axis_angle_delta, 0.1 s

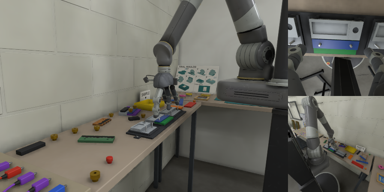R 384 215 869, 0 0 -100, 22 -98 0, 133, tips 0 -80 176, 30 124 157, 0 77 178, -30 124 157. Base. Camera -129 963 1085, 64 -75 -17, -76 -65 1

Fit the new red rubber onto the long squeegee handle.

position: 0.0 -0.1 0.4; gripper: 12.2; thumb: 0.0 0.9 0.0; index: 0.0 0.0 0.0; middle: 0.0 -0.8 0.0; ring: 0.0 0.0 0.0
base: 0.0 0.0 0.0
